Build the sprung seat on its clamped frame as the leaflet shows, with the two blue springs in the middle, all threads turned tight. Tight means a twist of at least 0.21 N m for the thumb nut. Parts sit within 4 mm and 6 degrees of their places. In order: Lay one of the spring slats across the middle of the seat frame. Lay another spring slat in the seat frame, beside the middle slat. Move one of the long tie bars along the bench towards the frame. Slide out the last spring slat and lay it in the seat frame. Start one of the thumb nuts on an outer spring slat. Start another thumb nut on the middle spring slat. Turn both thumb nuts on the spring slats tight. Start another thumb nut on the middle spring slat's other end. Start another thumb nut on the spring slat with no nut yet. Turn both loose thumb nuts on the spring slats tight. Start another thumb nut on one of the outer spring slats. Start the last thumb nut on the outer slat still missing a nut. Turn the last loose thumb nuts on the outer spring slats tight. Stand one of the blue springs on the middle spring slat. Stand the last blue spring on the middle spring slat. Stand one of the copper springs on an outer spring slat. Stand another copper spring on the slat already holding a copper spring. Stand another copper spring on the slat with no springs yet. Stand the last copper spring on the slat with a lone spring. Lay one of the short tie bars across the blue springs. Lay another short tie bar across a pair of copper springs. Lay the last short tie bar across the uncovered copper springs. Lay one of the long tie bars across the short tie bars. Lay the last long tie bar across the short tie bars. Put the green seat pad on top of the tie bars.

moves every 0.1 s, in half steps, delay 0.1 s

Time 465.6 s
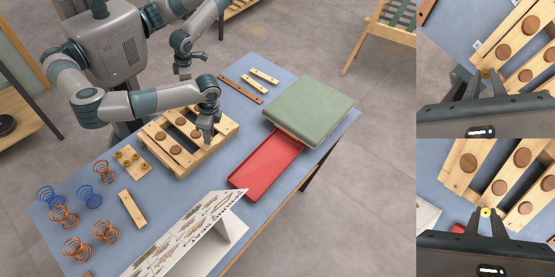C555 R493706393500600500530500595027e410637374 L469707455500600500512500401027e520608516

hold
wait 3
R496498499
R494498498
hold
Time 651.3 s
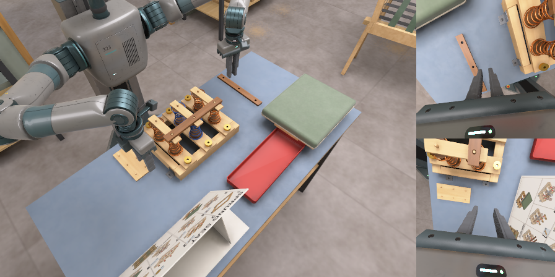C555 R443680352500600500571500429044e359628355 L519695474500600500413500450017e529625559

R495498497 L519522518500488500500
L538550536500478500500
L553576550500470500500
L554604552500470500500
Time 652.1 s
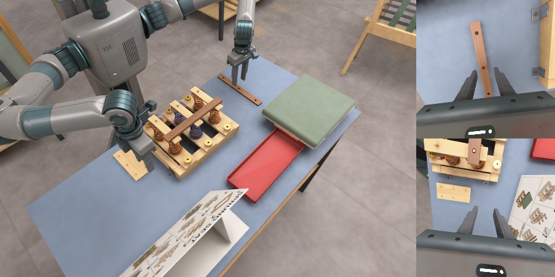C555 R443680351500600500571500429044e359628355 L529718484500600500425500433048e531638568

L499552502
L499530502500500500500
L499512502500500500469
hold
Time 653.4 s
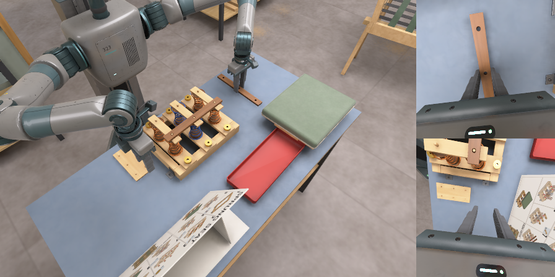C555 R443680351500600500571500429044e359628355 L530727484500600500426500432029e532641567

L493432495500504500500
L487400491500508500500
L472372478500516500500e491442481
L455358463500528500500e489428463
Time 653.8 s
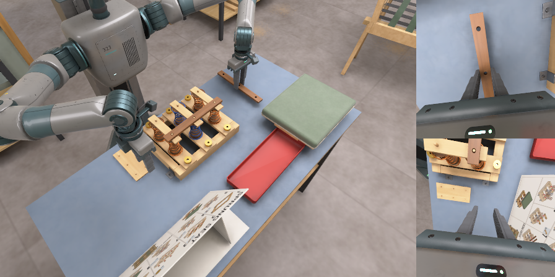C555 R443680351500600500571500429044e359628355 L529716483500600500425500434029e531636568

L436356445500540500500e489420439
L422362433500548500500e488420423
L412372423500556500500e486420409
L404380418502560501500
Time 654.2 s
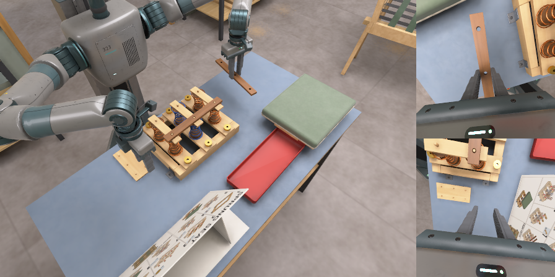C555 R443680351500600500571500429044e359628355 L520694475501600500412500452029e529623558

L397390413502564501500
L392400407500566500500
L387410403500570500500e469436378
L385418399499574502500e463442371
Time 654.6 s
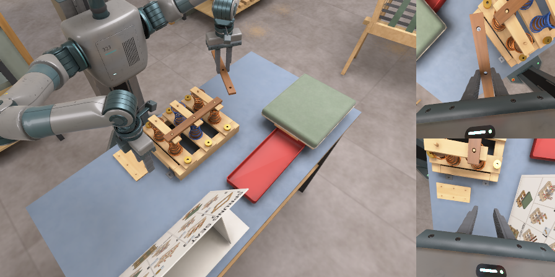C555 R443680351500600500571500429044e359628355 L504677460501600500401501485029e525612540

L380428396499576502500e458450365
L378440395499578502500e454462360
L375456392500578500500e449474357
L377474394500578500500e448488356
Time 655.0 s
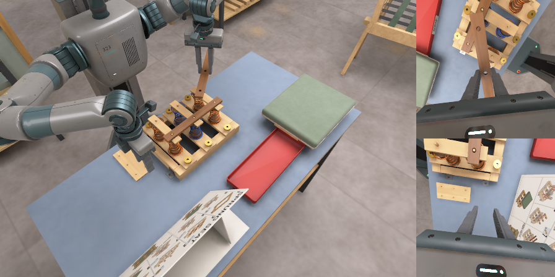C555 R443680351500600500571500429044e359628355 L485666444500600500404500527029e518604518

L383506398499574502500e451506361
L395536409499566502500
L421570432497550500500
L446588455497534500500
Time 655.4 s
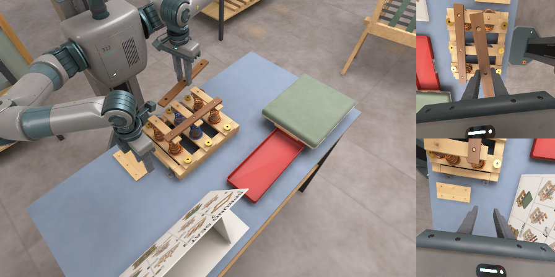C555 R442680351500600501571500429044e359628355 L467667427500600501422500562029e511605498

L472584478497520500500
R501498506499500502500 L487566491e507534476
L496540499
hold
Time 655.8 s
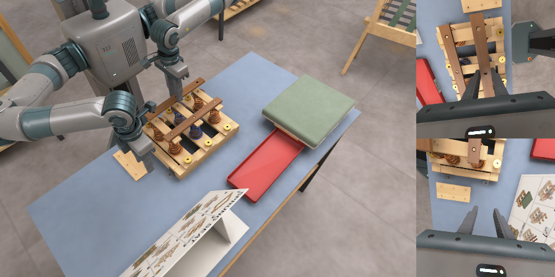C555 R443680351500600500571500429044e359628355 L462680423500600500430500571029e511611492

hold
hold
hold
hold
hold
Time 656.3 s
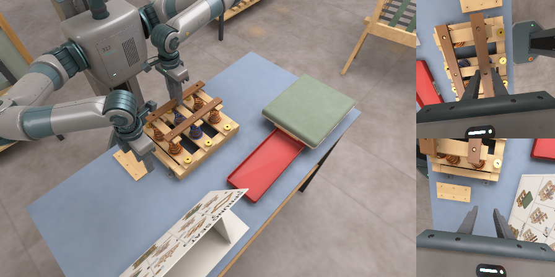C555 R443680351500600500571500429044e359628356 L462681423500600500430500571029e511611492

R502496504 L501498506
L503498507
hold
hold
hold
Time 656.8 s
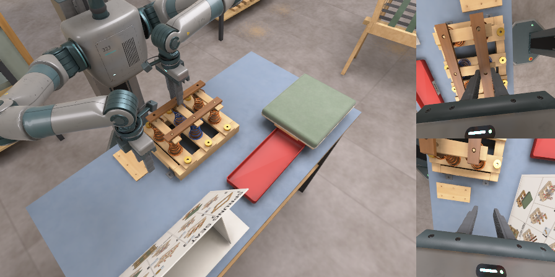C555 R443680351500600500571500429044e359627356 L463681423500600500430500571029e512611492

R499498504
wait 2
L500506503
L499516502
L499524502
R500498503 L499528502
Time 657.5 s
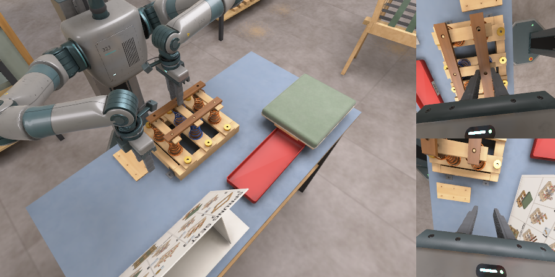C555 R443680351500600500571500429044e359627356 L463684423500600500430500571029e512613492

L500526503
L500524503
L500518503
hold
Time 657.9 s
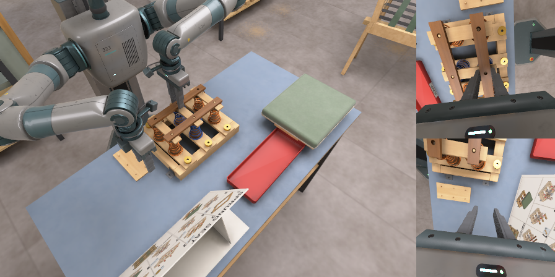C555 R443680351500600500571500429044e359627356 L463688423500600500430500571029e513615491

hold
hold
hold
L500500503500500500515
hold
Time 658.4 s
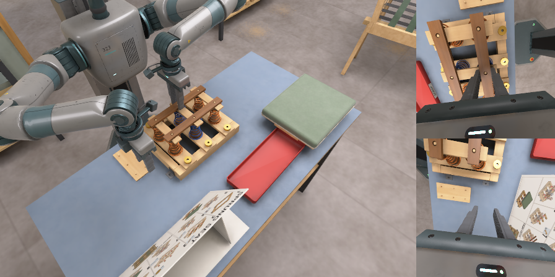C555 R443680351500600500571500429044e359627356 L463688423500600500430500571043e513615491

hold
hold
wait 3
L499486502
L500472503
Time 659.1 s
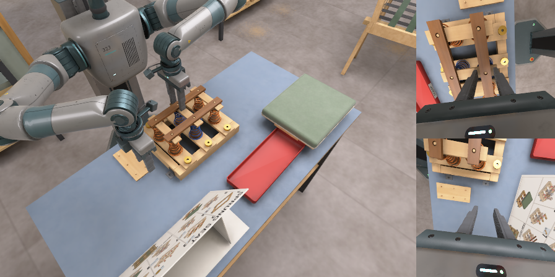C555 R443680351500600500571500429044e359627356 L463688423500600500430500571044e513615491

L507444505
L516422509e492466521
L526420511
L537436514
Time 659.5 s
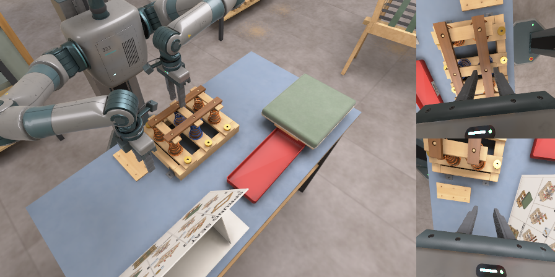C555 R443680351500600500571500429044e359627356 L464680423500600500430500571044e512610494

L558464519
L582486523
L613504531
L637514538500500500540e553538571
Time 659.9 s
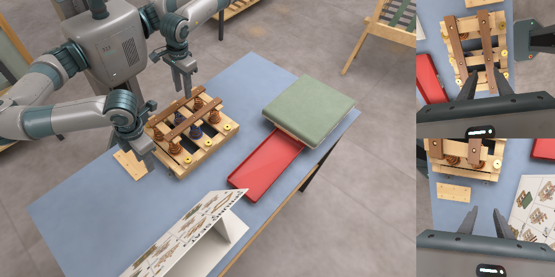C555 R443680351500600500571500429044e359627356 L474674426500600500430500571044e516612501

L655522543500498500540e554542580
L661528545500500500540e550544579
L663532546500500497516
L664534545
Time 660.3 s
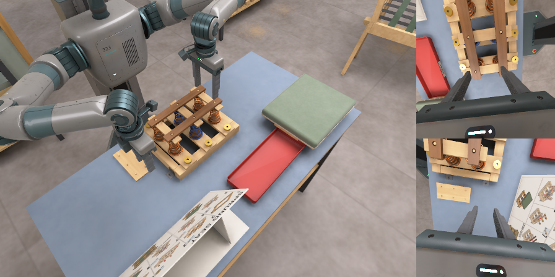C555 R443680352500600500571500429044e359627356 L498678432499600500430499571090e525618514

L664536545
L664536545e529546552
L664536545e524542546
L664536545e520540538
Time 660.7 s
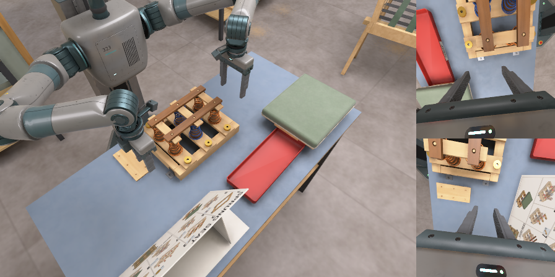C555 R443680351500600500571500429044e359627356 L524684438500600500430500571090e530626524

L664536545e518542527
L664536545e515540513
L664536545e512534501
L663536544
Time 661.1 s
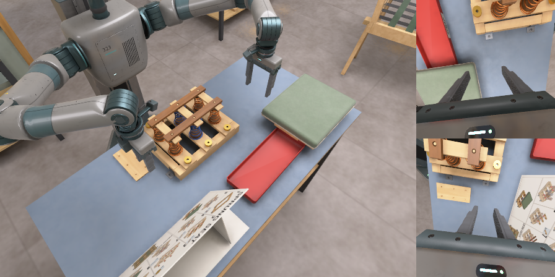C555 R443680352500600500571500429044e359627356 L550689445499600500430500571090e533632529

L654532542
L642530539
L613522531500500497500
L581516520
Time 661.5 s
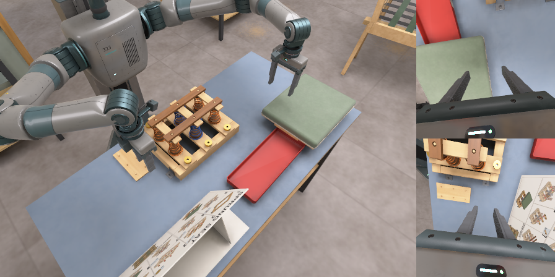C555 R443680352500600500571500429044e359627356 L574695452499600500430499571090e534637526

L546508511
hold
hold
hold
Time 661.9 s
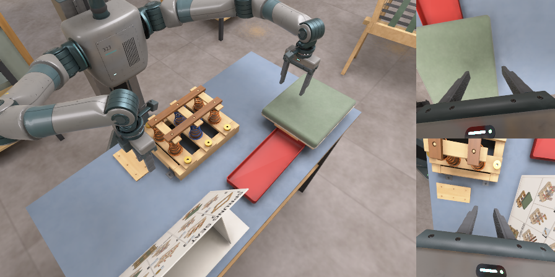C555 R443680352500600500571500429044e359627356 L583697454500600500430500571090e533639524

hold
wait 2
L496496499
hold
hold
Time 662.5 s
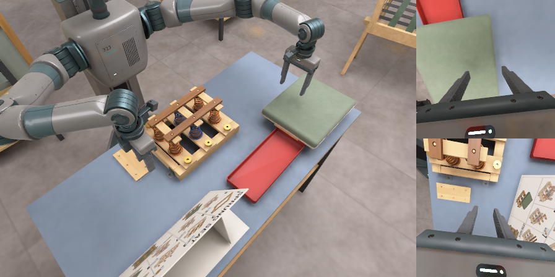C555 R443680352500600500571500429044e359627356 L583697454500600500430500571090e533639524

hold
hold
L497498500 B501502500
B503510500
B508523500
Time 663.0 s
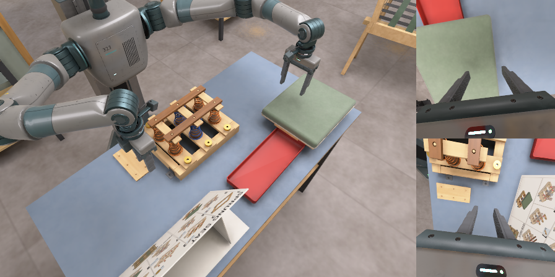C555 R444680352500600500571500429044e361627356 L583696454500600500430500571090e535639524

B512537500
B516548501
B519555501
B521559500
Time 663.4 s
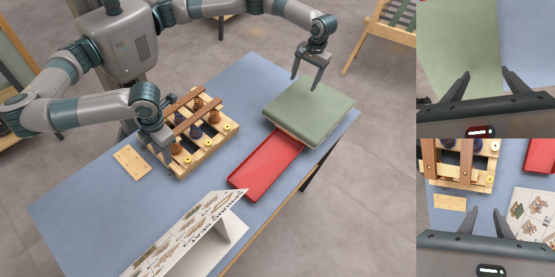C555 R463680361500600500571500429044e379627365 L602697463500600500429500571090e552639533

B520559500
B518555500
B516548501
B513538501
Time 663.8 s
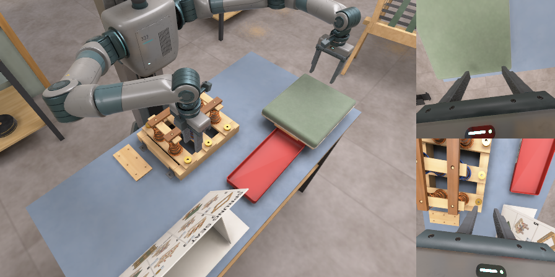C555 R485680372499600500571500429044e400627376 L624697474500600500430500571090e574639544

B509526501
B504512500
hold
hold
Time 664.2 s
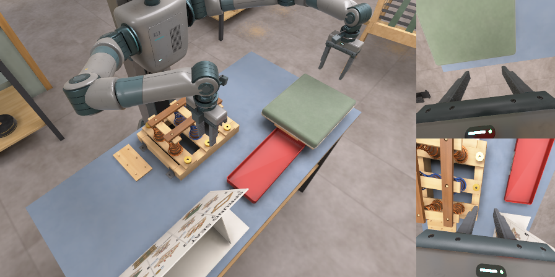C555 R491680375499600500571500429044e406627379 L630697478500600500429500571090e581638547

hold
hold
hold
hold
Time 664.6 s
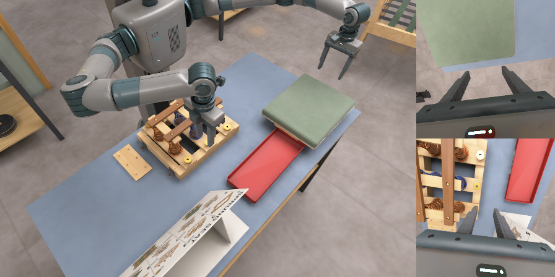C555 R491680375500600500571500429044e407627379 L630697477500600500429500571090e580639547

hold
hold
R511498508500500500540
R532498517500500500540
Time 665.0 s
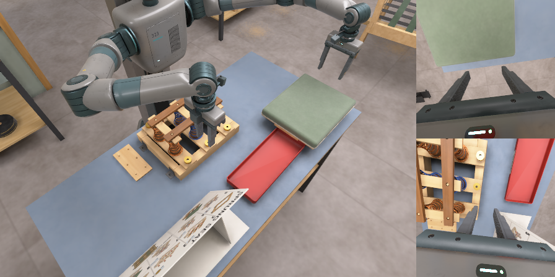C555 R491680375500600500571500429059e407627379 L630697477500600500430500571090e580639547

R568498536500500500531 L499500502
R599496550
R629496567
R648496575
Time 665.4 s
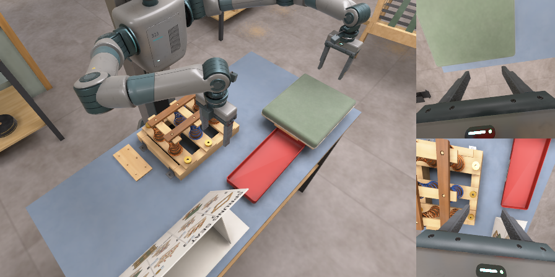C555 R504680381499600500571501429090e420626382 L630697477500600500429500571090e580639547

R658500582
R662504582e665498582
R662512582
R662520582
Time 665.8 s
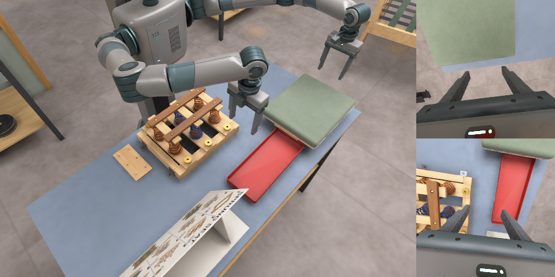C555 R530680394499600501571501429090e446625394 L630697477500600500430500571090e580639547

R657538579
R650556576498500496500
R626576564
R599588550
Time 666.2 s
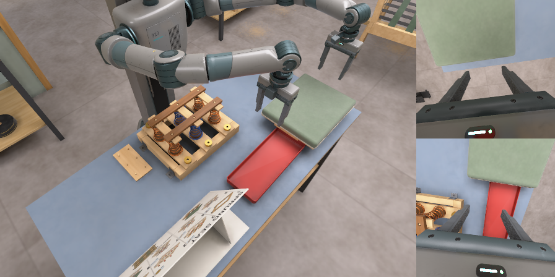C555 R554688406499600501571501429090e470631412 L630697478500600500430500571090e580638547

R563582532
R535566517
R513542506
hold
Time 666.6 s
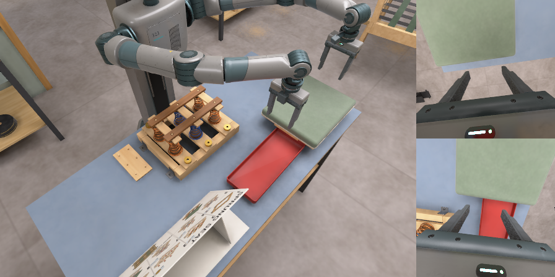C555 R563700410500600500571500429090e478639419 L630697477500600500430500571090e580638547

hold
hold
hold
hold
hold
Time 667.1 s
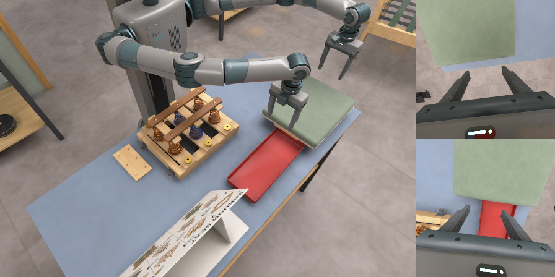C555 R563701411500600500571500429090e478639418 L630697478500600500429500571090e580638547

R494498498
R492498497
hold
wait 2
R494498501
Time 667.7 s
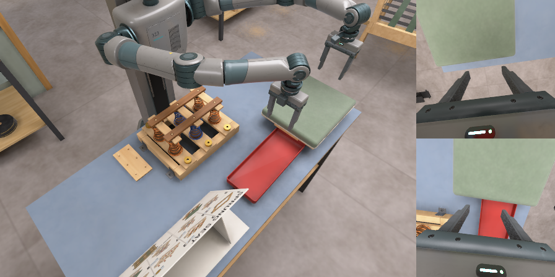C555 R563701410500600500571500429090e477639418 L630697477500600500430500571090e580638547

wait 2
R496508502 L497508498
R498520503 L498522496
R498548503 L498552496
R497572500 L498580496
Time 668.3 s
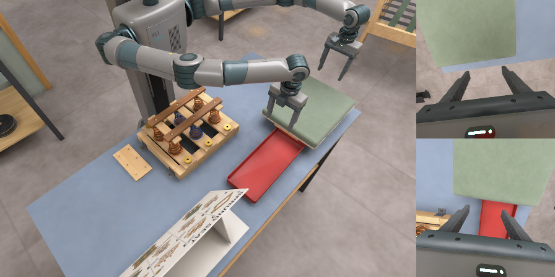C555 R563703410500600500571500429090e477641417 L630700477500600500430500571090e581640547

R499584502 L497598498
R501580506 L495596497
R506556512 L489574492
R510532517 L482544487e500520486
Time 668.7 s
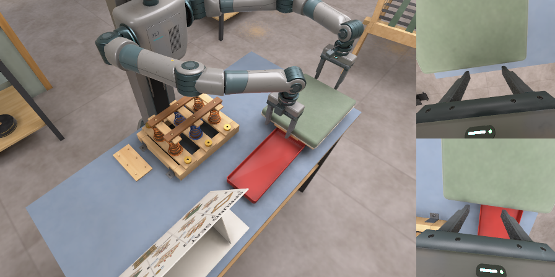C555 R564716411500600500571500429090e478648416 L630715476500600500429500571090e582648548

R512512518 L478518482
R510502517 L478502482
R508492513 L483490486
R506482512 L485480487
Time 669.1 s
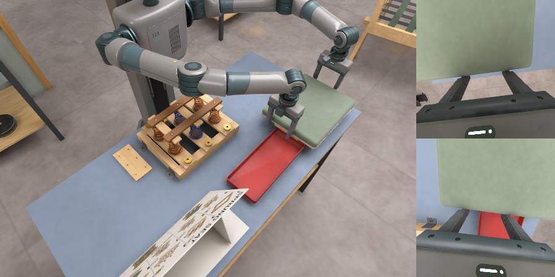C555 R565718412500600500570500429090e480649418 L628718475500600500429500571090e582648547

R505460513 L485458487
R502432514 L484430488
R498402513 L479400488
R494378513 L475376487
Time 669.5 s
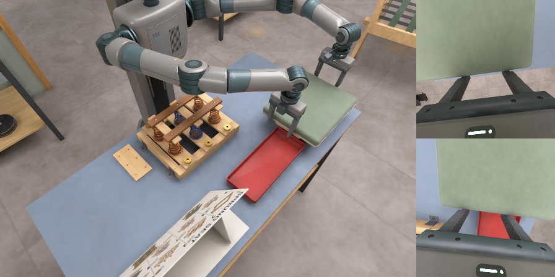C555 R565711412500600500571500429090e480645419 L628711475500600500429500570090e582645547

R478366511 L460366484e485434477
R457366506 L439364479
R428380501 L412376475
R406396495 L387394469
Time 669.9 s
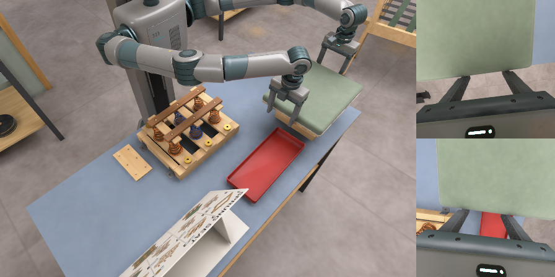C555 R560691411500600500571500429090e474634416 L622691474500600500429500570090e580635547

R388418492e403440422 L369416467
R376436491 L358436466
R369452491 L351452466e490466498
R365462490 L346460465e488466489
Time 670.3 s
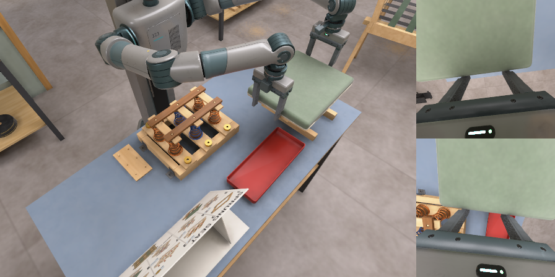C555 R541681407501600499570499429090e456625401 L603681470501600500429501570090e578629550

R363468489502500501500 L343466465
R362470488 L343470465
R363472486 L343472465
R364474488 L343472465e482468460
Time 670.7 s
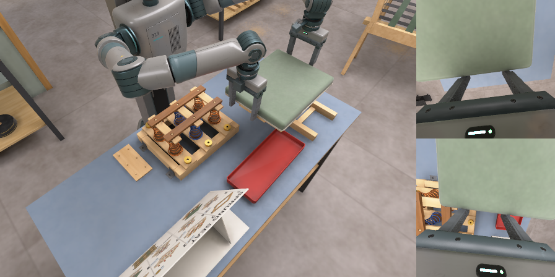C555 R518677403501600500570499429090e435622389 L581677466501600500429500571090e577625549

R363474486 L343472465e477464452
R363472486 L343472465e474462447
R363472486 L343474465e471464440
R364472488 L343474465e467462435
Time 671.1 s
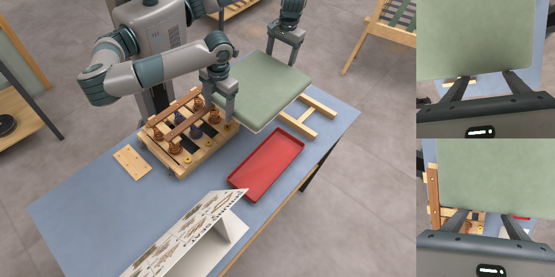C555 R496674399501600500570499429090e413622382 L559673461500600500429500571090e574619544

R364474488 L345474467e463460430
R364476488 L345476467e459460427
R364478488 L345476467e454458423
R364482488 L343480465e449460420
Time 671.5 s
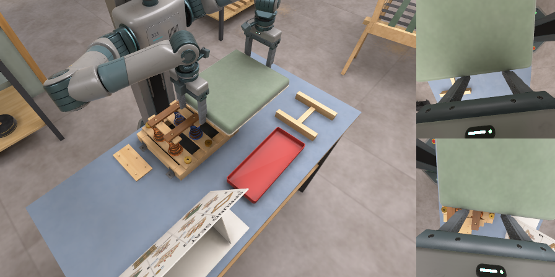C555 R474671395501600500570499429090e392623379 L537670457500600500429500571090e568613535

R366486486 L345486467e445462415
R366492486 L345494467e440464411
R370504487 L349506467e438470410
R376518489 L355520469e437478412
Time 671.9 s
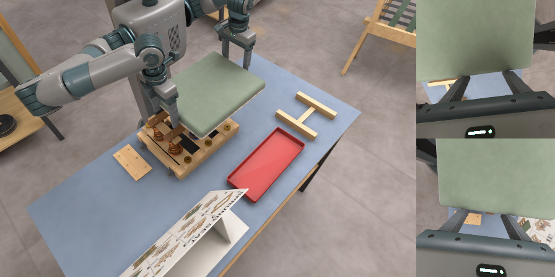C555 R451670391501600500570499429090e371628380 L514670453500600501429500571090e560607523

R397534493 L376534474
R424546500 L403546478
R455546505 L434546486
R480540508 L459540488
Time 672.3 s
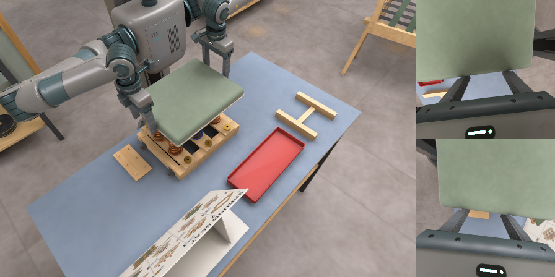C555 R436677388501600500570500429090e356637382 L499677450500600501429500571090e555607514

R495524511 L474526492
hold
hold
hold
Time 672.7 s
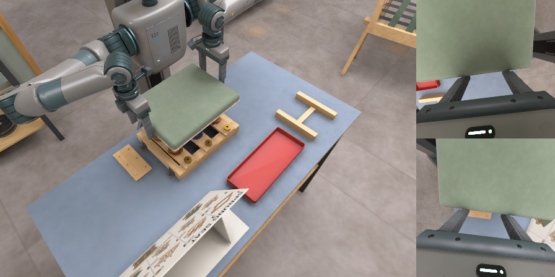C555 R434681388500600500570500429090e353639382 L497681450500600501429499571090e554609512

hold
hold
R510502514 L490502493
R511510515 L491508496
R512518518 L491516496
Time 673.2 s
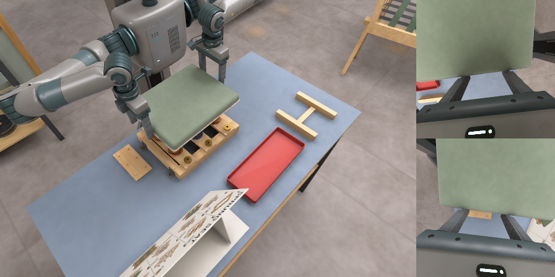C555 R434682388500600500570500429090e353639382 L497682450500600501429499571090e555609512

R513522516 L491520496
R511522515 L492522494
R510520514e507498497 L490520493
R510518514 L490518493
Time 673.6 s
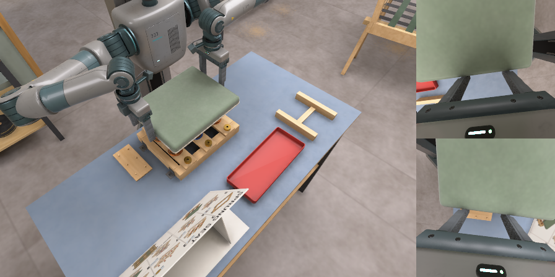C555 R434686388500600500570500429090e353641382 L497686450500600501429499571090e556612511

R508514513 L489514492
R510508514 L489508492
R508502513
R505502511 L492498494
